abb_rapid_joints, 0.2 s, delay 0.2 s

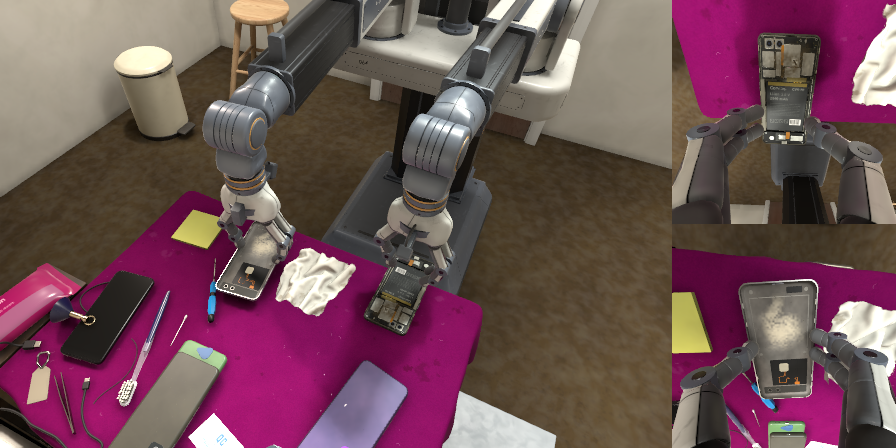R joints -5 91 246 1 -90 -93, 716 -108 35, 0 2 -100, -15 99 2, 56, tips 0 -37 146, 12 36 147, -12 36 147. L joints -3 93 183 -1 -93 91, 653 144 55, 0 1 -100, -2 -100 -1, 44, tips 0 31 145, 12 -30 147, -12 -30 147. Torso joints 482. Camera 1089 215 629, -60 -28 -75, -44 90 2
T_ROB_R: MoveAbsJ [-5.0,90.7,246.3,1.0,-90.2,-93.3], vmax, fine, tool0;
T_ROB_R: g_MoveTo 55.9;
T_ROB_R: Set_thumb [0.0,-36.9,145.6];
T_ROB_R: Set_index [11.5,36.0,146.7];
T_ROB_R: Set_middle [-11.5,36.0,146.9];
T_ROB_L: MoveAbsJ [-2.8,92.7,183.2,-0.8,-92.6,91.4], vmax, fine, tool0;
T_ROB_L: g_MoveTo 44.3;
T_ROB_L: Set_thumb [0.0,31.2,145.3];
T_ROB_L: Set_index [11.5,-29.8,146.6];
T_ROB_L: Set_middle [-11.5,-30.5,146.6];
Set_torso [482.3];

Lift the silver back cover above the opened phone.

T_ROB_R: MoveAbsJ [-5.0,93.1,247.3,1.0,-92.7,-93.2], vmax, fine, tool0;
T_ROB_R: g_MoveTo 40.9;
T_ROB_R: Set_thumb [0.0,-16.9,141.0];
T_ROB_R: Set_index [11.5,20.1,143.9];
T_ROB_R: Set_middle [-11.5,20.1,143.9];
T_ROB_L: g_MoveTo 44.5;
T_ROB_L: Set_thumb [0.0,31.5,145.4];
T_ROB_L: Set_index [11.5,-29.5,146.6];
T_ROB_L: Set_middle [-11.5,-30.9,146.8];
